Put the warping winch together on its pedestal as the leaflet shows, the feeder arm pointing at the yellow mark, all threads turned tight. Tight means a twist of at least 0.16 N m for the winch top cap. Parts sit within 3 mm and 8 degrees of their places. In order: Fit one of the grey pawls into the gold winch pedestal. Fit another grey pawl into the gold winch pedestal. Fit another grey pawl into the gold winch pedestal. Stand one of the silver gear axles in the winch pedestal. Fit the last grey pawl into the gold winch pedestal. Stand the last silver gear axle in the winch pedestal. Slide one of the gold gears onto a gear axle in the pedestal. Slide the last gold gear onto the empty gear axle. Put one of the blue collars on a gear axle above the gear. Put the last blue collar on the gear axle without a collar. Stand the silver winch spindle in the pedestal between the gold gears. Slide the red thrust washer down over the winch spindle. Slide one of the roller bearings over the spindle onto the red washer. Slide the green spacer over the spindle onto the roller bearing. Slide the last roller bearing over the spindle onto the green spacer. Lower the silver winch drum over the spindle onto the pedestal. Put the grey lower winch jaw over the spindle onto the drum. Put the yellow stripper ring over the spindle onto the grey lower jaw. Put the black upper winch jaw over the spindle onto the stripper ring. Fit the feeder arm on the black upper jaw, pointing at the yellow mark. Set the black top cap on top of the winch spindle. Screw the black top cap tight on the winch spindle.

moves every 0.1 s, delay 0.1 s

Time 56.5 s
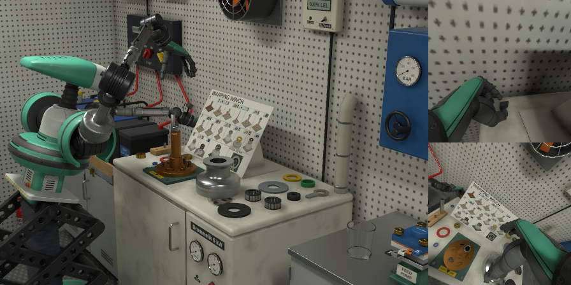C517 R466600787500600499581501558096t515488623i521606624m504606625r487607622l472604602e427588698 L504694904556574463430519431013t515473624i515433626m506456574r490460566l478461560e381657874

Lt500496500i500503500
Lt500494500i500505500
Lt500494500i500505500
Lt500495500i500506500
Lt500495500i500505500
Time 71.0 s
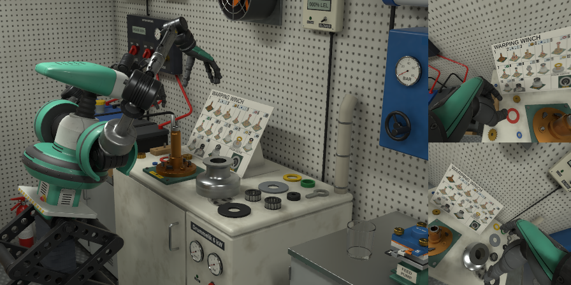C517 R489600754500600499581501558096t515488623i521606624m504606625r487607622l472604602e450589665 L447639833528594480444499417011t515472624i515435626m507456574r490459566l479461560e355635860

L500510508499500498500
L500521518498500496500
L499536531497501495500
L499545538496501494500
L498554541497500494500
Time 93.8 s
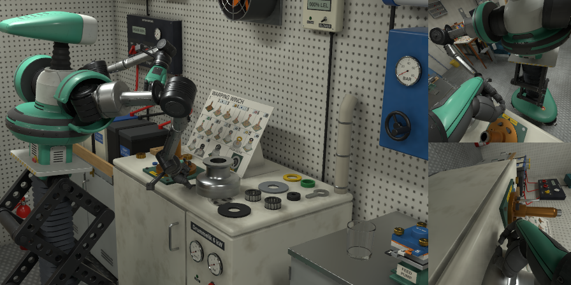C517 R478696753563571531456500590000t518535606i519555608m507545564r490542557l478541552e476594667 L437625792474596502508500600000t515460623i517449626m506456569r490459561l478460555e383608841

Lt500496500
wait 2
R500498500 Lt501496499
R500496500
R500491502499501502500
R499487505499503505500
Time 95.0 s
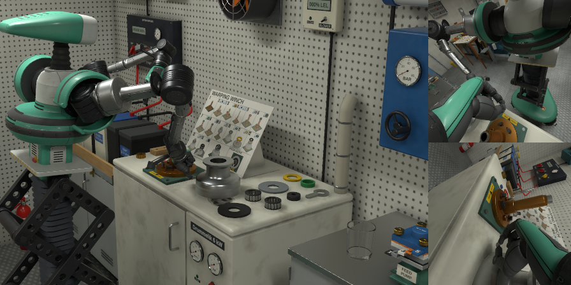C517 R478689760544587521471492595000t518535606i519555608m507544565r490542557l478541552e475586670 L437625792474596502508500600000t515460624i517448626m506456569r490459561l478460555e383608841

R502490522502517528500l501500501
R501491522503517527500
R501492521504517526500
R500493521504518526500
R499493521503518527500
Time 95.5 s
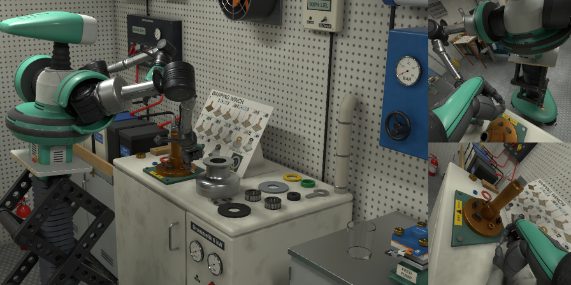C517 R477685770505598517506482598000t518535606i519555608m507544565r490542558l479541553e476584675 L437625792474596502508500600000t515460624i517448626m506456569r490459561l478460555e383608841

R497493521503518527500
R496494520503517527500
R495494519504516527500 Lt500497499
R495495518504515527500
R495496515504512522500
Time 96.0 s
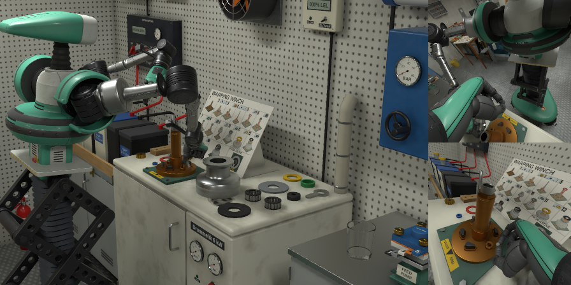C517 R474681781465590527542489590000t518535606i519555608m507544565r490542558l479541553e478588680 L437625792474596502508500600000t515460624i517448626m506456569r490459561l478460555e383608841

R495497511503508517500
R495498507503506514500
R495500505503505513500e501502505
R496502502504505512500e501500509 Lt501497498
R498502501504504508500e500497508
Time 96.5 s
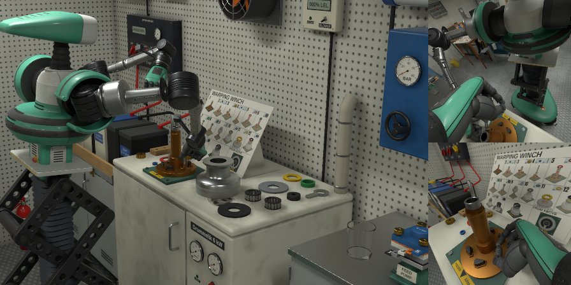C517 R471680786445575536555499584000t518535606i519555608m507544565r490542558l479541553e479592682 L437625792474596502508500600000t514460624i517448626m506456569r490459561l478460555e383608841

Re500502502
Lt500497499
R499502498499500501500
hold
hold
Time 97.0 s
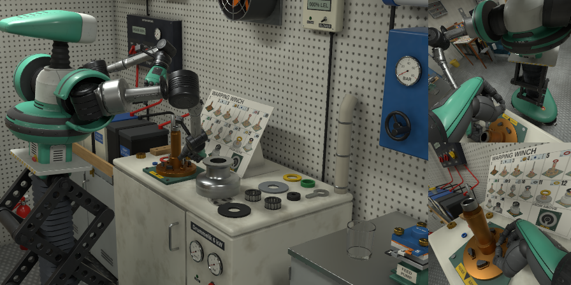C517 R470680786442571540557500582000t518535606i519555608m507544565r490542558l479541553e479592684 L437625792474596502508500600000t514460623i517449626m506456569r490459561l478460555e382608841

R499502501e500497507
R499503501e500496510
R499505501e500497511
R500504501500500501500
hold
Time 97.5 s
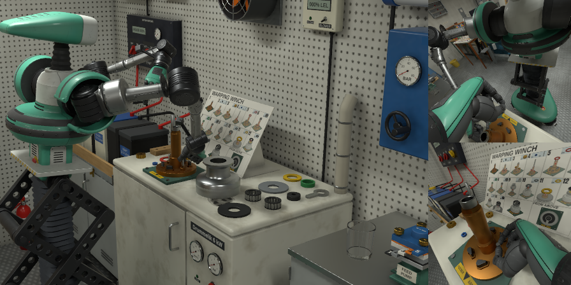C517 R470682787442571540557500582000t518535606i519555608m507544565r490542558l479541553e479590687 L437625792473596502508500600000t514460623i517449626m506456569r490459561l478460555e383609841

R500501500
hold
hold
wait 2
R500500499501500500500
R499501499
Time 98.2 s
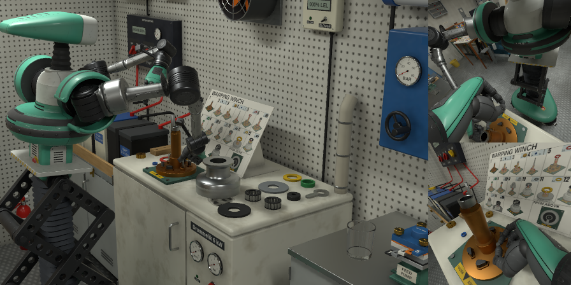C517 R470683787441571540557501582000t518535606i519555608m507544565r490542558l479541553e479590688 L437625792474596502508500600000t514460623i517449626m506456569r490459561l478460555e383608841

R499503499
R500504500
R501505500e500500505
R500505500e500500507 Lt501496499
R499505500e500499507
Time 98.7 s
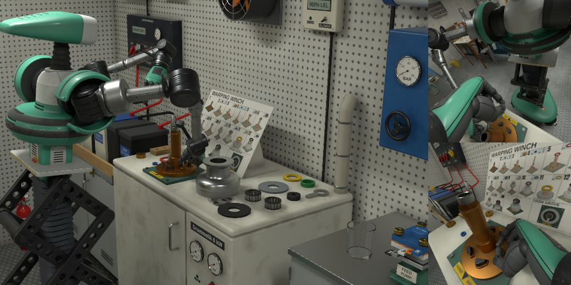C517 R470684787441570540557500582000t518535606i519555608m507544565r490542558l479541553e479592688 L437625792474596502508500600000t514460623i517448626m506456569r490459561l478460555e383608841

R499505500e500501508
R500504500e499499507
hold
hold
hold
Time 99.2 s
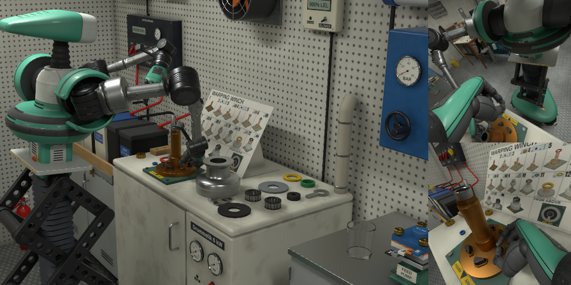C517 R470686787441570541557500582000t518535606i519555608m507544565r490542558l479541553e479591691 L437625792474596502508500600000t515460623i517448626m506456569r490459561l478460555e382607841

R500500500
hold
hold
Rt500502499i500497498e499495507
Rt500501500i500499500
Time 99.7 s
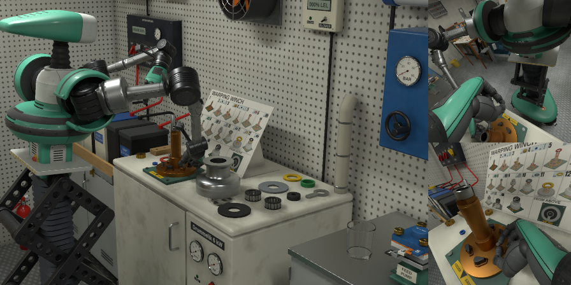C517 R470686787441570541557500582000t518535606i519555608m507544565r490542558l479541553e479591691 L437625792474596502508500600000t515460623i517448626m506456569r490459561l478460555e382607841

Rt500499500i500501500
Rt500498500
Rt500498500i500502500
Rt500497500i500503500
Rt500495500i499508500m500499503r500500502l500500502 Lt500497499
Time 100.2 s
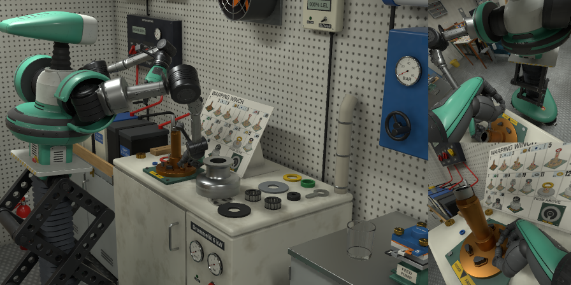C517 R470687787441570540557500582003t518532606i519556608m507544565r490542558l479541553e479590693 L437625792474596502508500600000t515460623i517448626m506456569r490459561l478460555e383608841

Rt500497500m500499505r500499504l500500503
Rt500499500m500500506r500500504l500500503
Rt500501500m500500505r500500503
R500497500m500500504r500500502l500500502
R499484498r500500502e499490491
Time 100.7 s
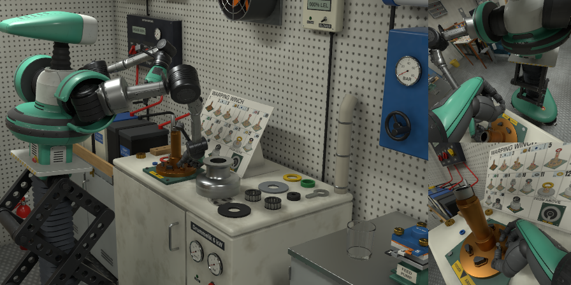C517 R470687787441570540557500582009t518529606i518564608m507544572r490542562l478541556e479590693 L437625792474596502508500600000t514460623i517448626m506456569r490459561l478460555e383608841

R499467495e496481480
R497447488r500499501l500499501e491467470
R495440481500500501500r500499501e485458466
R495441478r500499501e480454467
R494457477r500499501l501500501e480463475
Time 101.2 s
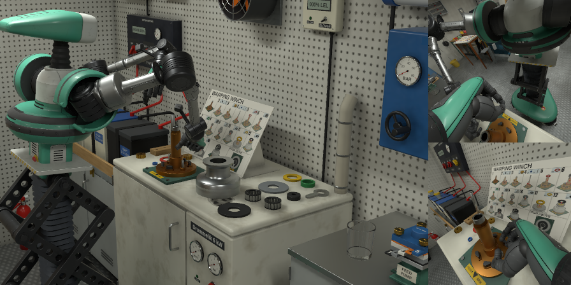C517 R469665781442570541557500582009t518530606i518564608m507543574r490541565l478540558e475578682 L437625792474596502508500600000t514460623i517448626m506456569r490459561l478460555e382607841

R496475485r500499501
R499490494l501499501
hold
hold
R500499500
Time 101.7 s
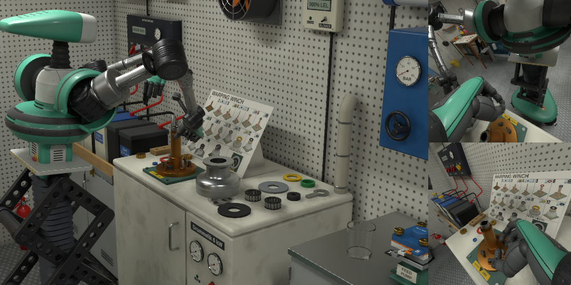C517 R468657776441570540557501582009t518530606i518564608m507543574r490540566l479539559e470568675 L437625792474596502508500600000t514460623i517448626m506456569r490459561l478460555e382607841

R501498500
R508496500501502497500
R520491499501506493500
R534484496501510489500
R547476491501514485500
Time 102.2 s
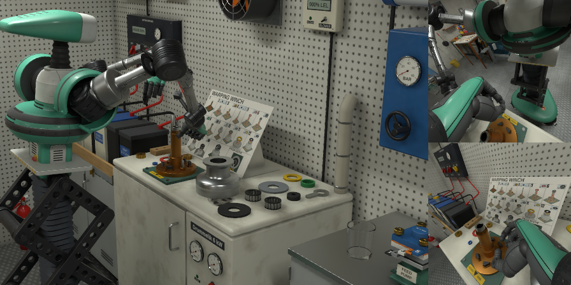C517 R474655776447573544561496579009t518530606i518564608m507543574r490540566l479539559e469568673 L437625792474596502508500600000t514460623i517448626m506456569r490459561l478460555e382607841

R557470485500517483500
R563464477499520482500e487509460
R564461467497521483500e485515456
R559462458494522486500e485525453
R550464450492520490500e484532455
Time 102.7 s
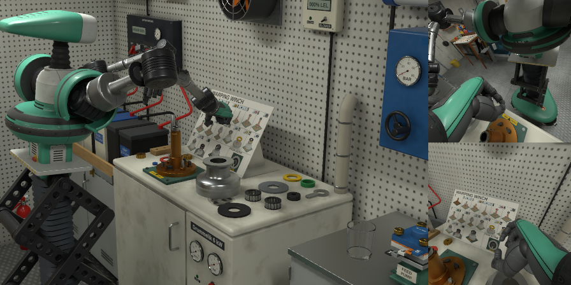C517 R504639765486584553579478557009t518530606i518564608m507543574r490540566l479539559e464572655 L437625792474596502508500600000t514460623i517448626m506456569r490459561l478460555e382608841

R538468447491518494500e484539458
R524475447490514499500e486544466
R511481451490509503500e489546475
R498488457491502507500
R488492465492497509500
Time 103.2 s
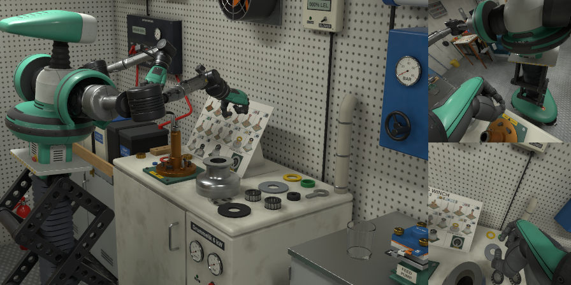C517 R519626740502592540590481540009t518530606i518564608m507543574r490540566l479539559e456591636 L437625792474596502508500600000t514460623i517448626m506456569r490459561l478460555e382608841

R481495473493493509500
R479496480494490508500e499534501
R479496486495489507500e501528504
R481497490496489506500e501522504
R485498493498492504500e500515503
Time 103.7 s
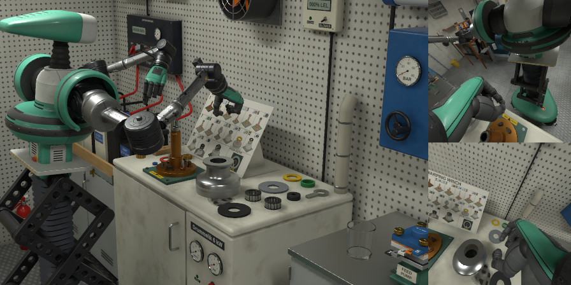C517 R510623728485594531585497552009t518530606i518564608m507543574r490540566l479539559e454612634 L437625792474596502508500600000t514460623i517448626m506456569r490459561l478460555e382608841

R491499496499495502500e500509502
Re501503502
hold
hold
L500501501500499500500
L499507505500492501500t500501500i500499500
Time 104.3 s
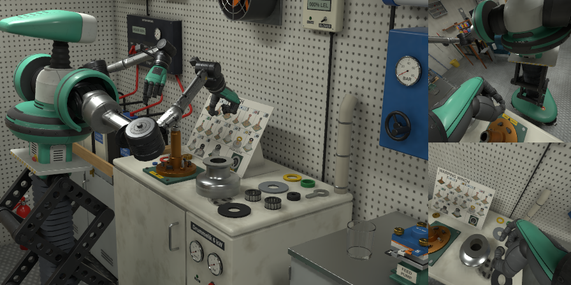C517 R507623726481594528582500557009t518530606i518564608m507543574r490540566l479539559e455616635 L437625792474596502508500600000t514460623i517448626m506456569r490459561l478460555e382607841

L497515512499484502500t500514501i498485502m500500503r500500502l500500502
L494526524498476502500t500527501i498471501m500500505r500500503l501502503
L491534533497471502500t500527500i498471499m500500505r500499503
L490540540497469502500m500500502r500500502l500501502
L489542542497469503500i500493499m500500501r500500502e446514513
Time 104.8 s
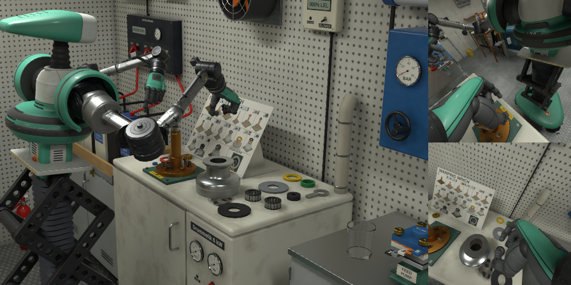C517 R507623726481594528582500557009t518530606i518564608m507543574r490540566l479539559e455617635 L436635800472596492478502598029t514483625i515423627m506456573r490459563l479461558e370613847

L489543543497469503500t501502500i500499500e446509509
L488544543498469502500r500501501
L488544543498468502500
L488545543498469502500t500499500r500501501
L488545544498469503500i500501500
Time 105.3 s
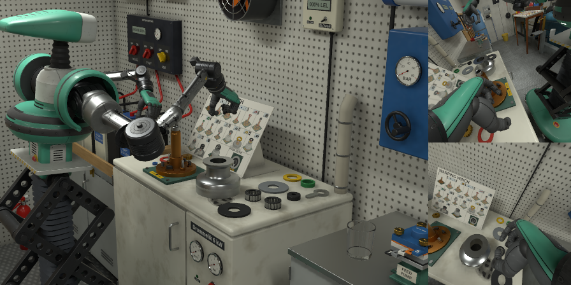C517 R507623726481594528582500557009t518530606i518564608m507543574r490540566l479539559e455616635 L430656820477594473431504572039t515490624i515417626m506456574r490459566l478461559e344619851

L488545544498469503500t500499500
L488545542498469503500
L488545539498470503500
L490540531498475502500
L493533522499481501500
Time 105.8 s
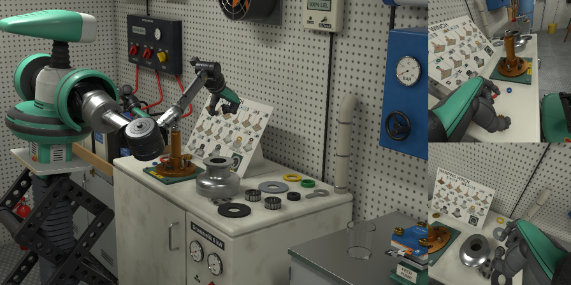C517 R507623726481594528582500557009t518530606i518564608m507543574r490540566l479539559e455616635 L425679841490591460404501526038t515489624i515417626m506456574r490460566l478461559e328620849

L497519511500489501500
L499508504
hold
hold
hold
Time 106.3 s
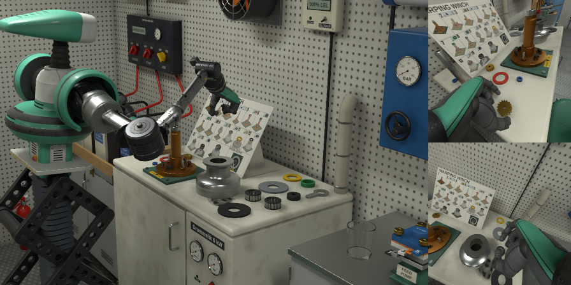C517 R507623726481594528582500557009t518530606i518564608m507543574r490540566l479539559e455616635 L423688847496591458400500508038t515489624i515417626m506456574r490460566l478461559e325621848

hold
L500507499e502499501
L500514499
L500519499
L500517499
L500511499
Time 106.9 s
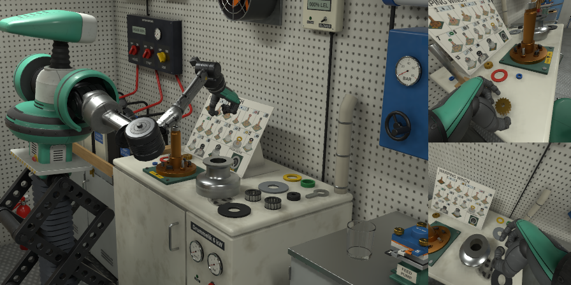C517 R507623726481594528582500557009t518530606i518564608m507543574r490540566l479539559e455616635 L423694847496591458400500509038t515489624i515417626m506456574r490460566l478461559e326622848

L500504500
hold
Lt500497500i500502499
Lt500495500i500504499
Lt500495500i500505500
Lt500496500i500505500
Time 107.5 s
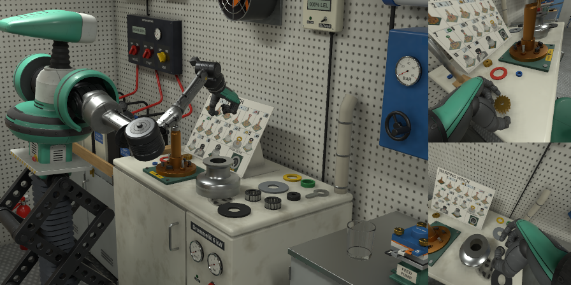C517 R507623726481594528582500557009t518530606i518564608m507543574r490540566l479539559e455616635 L423696847496591458400500509034t515487624i515420625m506456574r490460566l478461559e327623848

Lt500497500i500505500
Lt500497500i500504500
Lt500496500i500504500
Lt500496500i500499500
Lt500496500
Lt500496500
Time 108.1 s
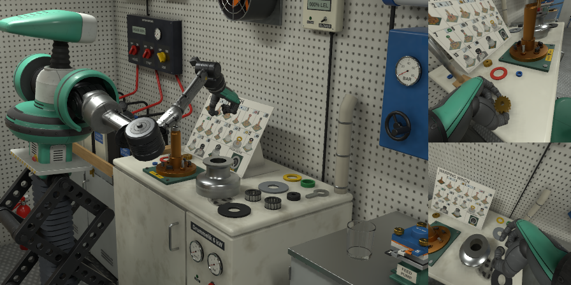C517 R507623726481594528582500557009t518530606i518564608m507543574r490540566l479539559e455616635 L423696847496591458400500509024t515480624i515426625m506456574r490460566l478461559e327623848

Li500505500r500500499
Lt501492499i501511499m500500497r500500497l501499498
Lt501488497i502515497l501499497
Li501513497m500500497r500500497
Lt501486497i501514497m500500497r500500497l501500498
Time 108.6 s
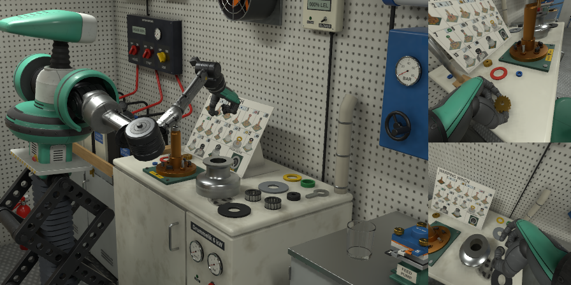C517 R507623726481594528582500557009t518530606i518564608m507543574r490540566l479539559e455616635 L423696847496591458400500509020t515477624i516428625m506456571r490460563l479461557e327623848

Lm500500497r500500497l500500498
Lm500500497r500500497l500500498
Lm500500497r500500497l500499498
L501495499
L503486497500499500500m500500497r499499498l500499498
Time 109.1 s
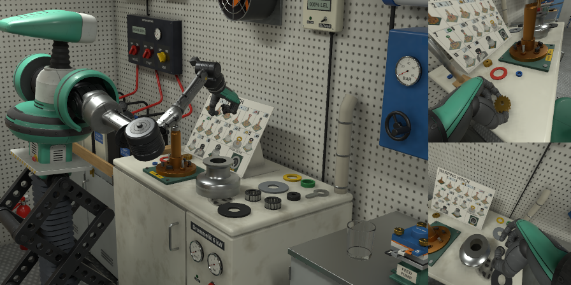C517 R507623726481594528582500557009t518530606i518564608m507543574r490540566l479539559e455616635 L423696847496591458400500509020t515477624i515428625m506456567r491460559l479460553e327623848

L509478490500496499500
L518476480500491498500
L527475469500486498500m500499498r500499499l500499499
L534474460500482498500
L539473454500480498500
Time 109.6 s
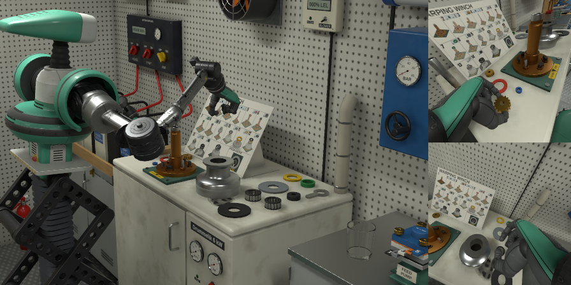C517 R507623726481594528582500557009t518530606i518564608m507543574r490540566l479539559e455616635 L432686838504591458400502494021t515477624i515428625m506456563r490459557l478459551e325620848

L541474450500480499500r500499499
L540477451499481501500
L538482454499483502500e540513501
L533490462499486501500e539515499
L525498472499490501500e531514497
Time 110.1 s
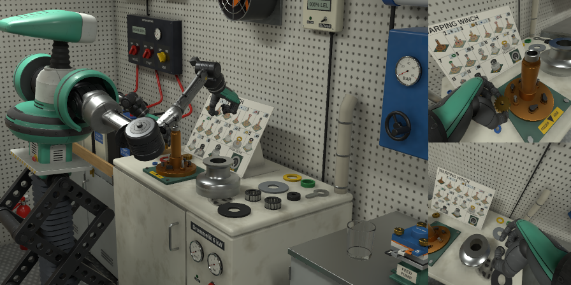C517 R507623726481594528582500557009t518530606i518564608m507543574r490540566l479539559e455616635 L451675814516591461407501465021t515477624i515428625m506455563r490458556l478458551e337623849

L514504483499494501500
L506502493
hold
L499500501
hold
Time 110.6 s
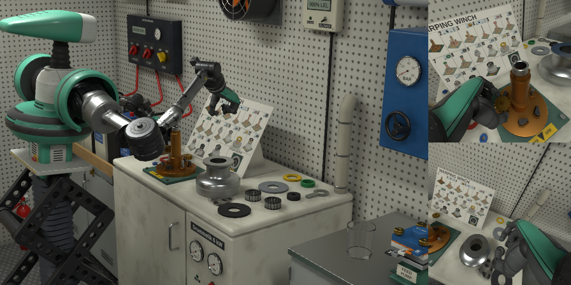C517 R507623726481594528582500557009t518530606i518564608m507543574r490540566l479539559e455616635 L457676808518591462409500458021t515477624i515428625m506455563r490458556l478458551e347628848

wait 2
L500500500
L499502499
L500503499
L500504499
L500503499
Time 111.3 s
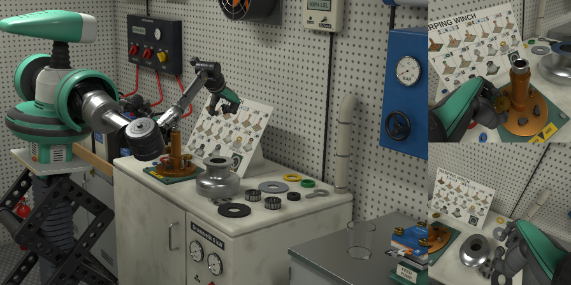C517 R507623726481594528582500557009t518530606i518564608m507543574r490540566l479539559e455617635 L457677807518591462409500458021t515477624i515428625m506455563r490458556l478458551e346628848

L500504499500500499500
L500504499
L500504499
L499504499
L499505500
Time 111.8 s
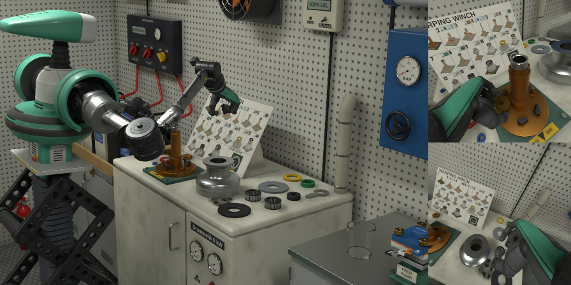C517 R507623726481594528582500557009t518530606i518564608m507543574r490540566l479539559e455617635 L457679807519590462409501458021t515477624i515428625m506455563r490458556l478458551e346629848

L500505500
L500505500
L500505500
L500505500
L500505500
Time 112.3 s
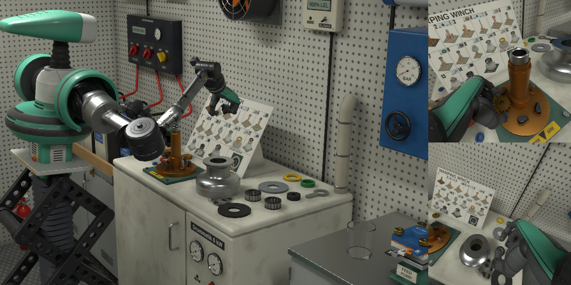C517 R507623726481594528582500557009t518530606i518564608m507543574r490540566l479539559e455617635 L457682807519590462409501458021t515477624i515428625m506455563r490458556l478458551e346630847

L500505500
L499505500
L500504500
L500505500
L500505500
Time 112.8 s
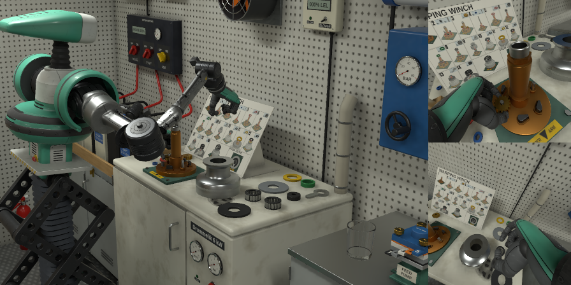C517 R507623726481594528582500557009t518530606i518564608m507543574r490540566l479539559e455617635 L457685807519590462409501458021t515477624i515428625m506455563r490458556l478458551e346631847

L499504500
hold
L500499500
L500499500
hold
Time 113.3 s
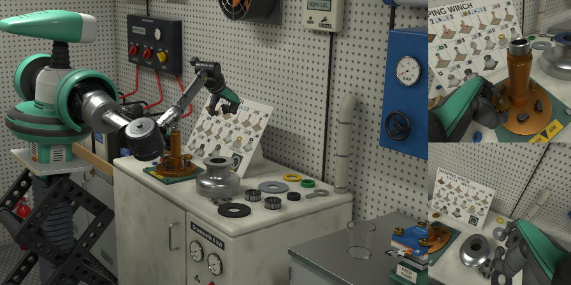C517 R507623726481594528582500557009t518530606i518564608m507543574r490540566l479539559e455616635 L457686807519590462409501458021t516477624i515428625m506455563r490458556l478458551e346632846

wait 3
L500500500t500489498i502511498
Lt500496499i501504499
Lt500501500i500499500
Lt500501500
Lt500502500i499499500
Lt500502500i500498500
Lt500506500i500495500m500500501r500500501l500500501
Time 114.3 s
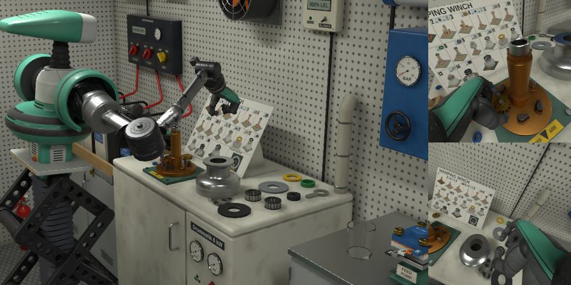C517 R507623726481594528582500557009t518530606i518564608m507543574r490540566l479539559e455617635 L457686807519590462409501458024t515479624i515426625m506455563r490458556l478458551e346632846

Lm500501505r500500503l501502503
Li500498500m500502507r500501503l501503504
Lm500501507r500502506l501503504
L499498501m500500506l500501505
L497486506501499501500m500499504r500501504l500499503
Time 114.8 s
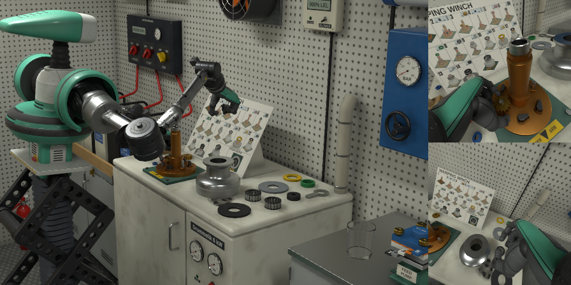C517 R507623726481594528582500557009t518530606i518564608m507543574r490540566l479539559e455617635 L457686807519590462409501458031t515485624i515421625m506457570r490459561l479461555e346632846

L494471513503498502500l500499503
L492456520507497504500m500500501r500500502
L491449525511496507500m500500501r500500502
L492444528514494510500
L492444529516493511500e514471507
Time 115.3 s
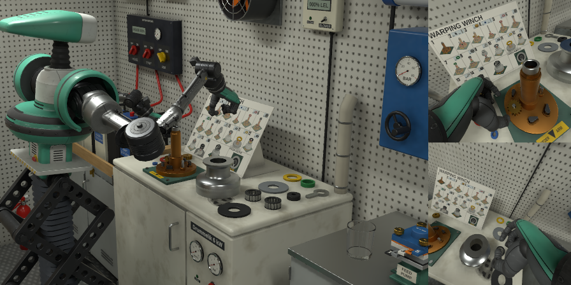C517 R507623726481594528582500557009t518530606i518564608m507543574r490540566l479539559e455617635 L454671815515594470411500454031t515485624i515422625m506457574r490460565l479461560e345625849

L492444528517492511500
L491446528516492510500
L491452525512494507500
L491462519508496505500
L494477512
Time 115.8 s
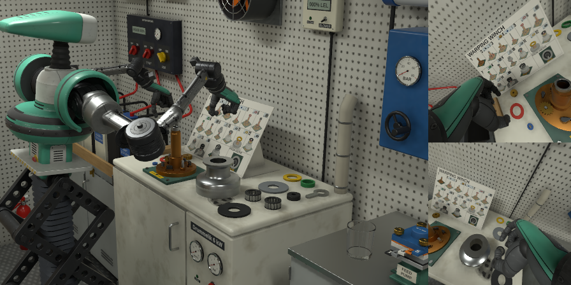C517 R507623726481594528582500557009t518530606i518564608m507543574r490540566l479539559e455617635 L449645829502600496418500443031t515485624i515422625m506456574r490460566l479461560e351612852

hold
hold
hold
R500501500 L500501500
R500506500e502510503 L500506500e502512500
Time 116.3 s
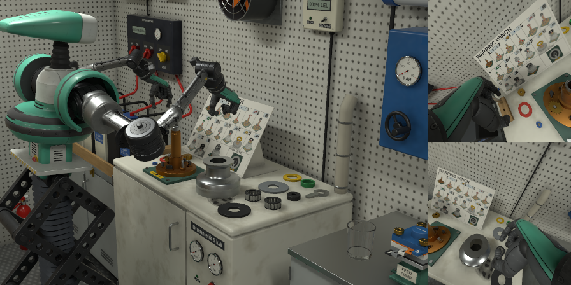C517 R507623726481594528582500557009t518530606i518564608m507543574r490540566l479539559e455617635 L448639833500600500419500442031t515485624i515422625m506456574r490460566l479461560e351610852

R500513501e503522505 L500514500e504525500
R501521501e505533507 L501522500e506537501
R501526501500500501500e505539508 L501526501e506541501
R501531501e504543509 L501531500499500501500e506544501
R500527500e504538508 L500528500e505538501
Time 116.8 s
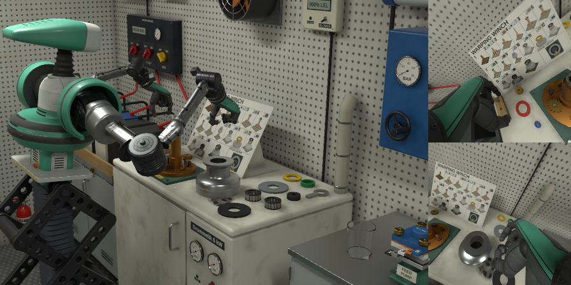C517 R507633727480594528582500557009t518530606i518564608m507543574r490540566l479539559e456628638 L448649833500600500419499442031t515485624i515422625m506456574r490460566l479461560e353623852

R500523500e504533506 L500524500e505533502
R499522500499500500500e504531506 L499521500e505532503
R500521500e505530506 L500521500e506532503
R500521500e505531506 L500521500e506532503
R500521500e505531506 L501521500e507532503
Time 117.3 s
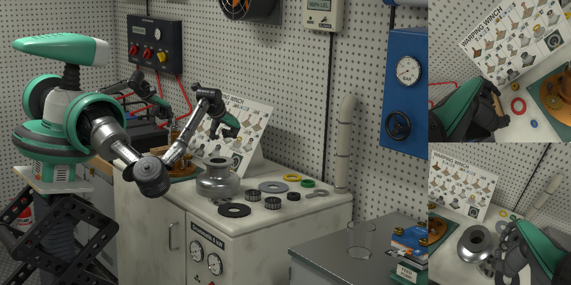C517 R507645727480594527582501557009t518530606i518564608m507543574r490540566l479539559e458646641 L448661833499600499419498442031t515485624i515422625m506456574r490460566l479461560e355640853

R500521500e505531506 L500521500e507533503
R500521500e505532506 L500521500e507533503
R499521500e505532506 L499521500e507534503
R499521500e505532506 L499521500e508535503
R499520499e505532507 L499520500e509536503
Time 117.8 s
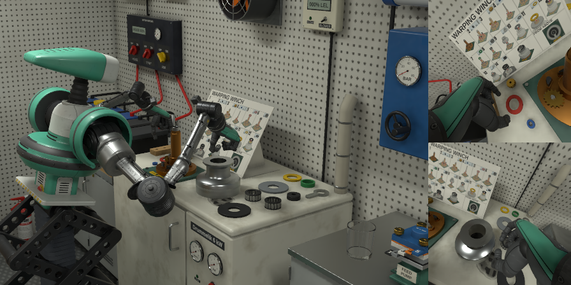C517 R507656727480594527582501557009t518530606i518564608m507543574r490540566l479539559e460662644 L448672833499600499419499442031t515485624i515422625m506456574r490460566l479461560e359657855

R499517499e507530507 L500517499501500500500e511535502
R499511499501500499500e509525506 L500511499e514532503
R499503499e506515504 L499503499501500499500e511522501
L499499500
hold
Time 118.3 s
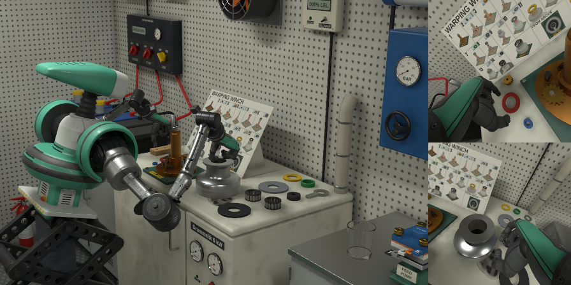C517 R507662726481594528582500557009t518530606i518564608m507543574r490540566l479539559e464676647 L448678833500600500419500442031t515485624i515422625m506456574r490460566l479461560e364673856

hold
hold
hold
L515505504503508502500t500504500i500496500
L530509508508517504500
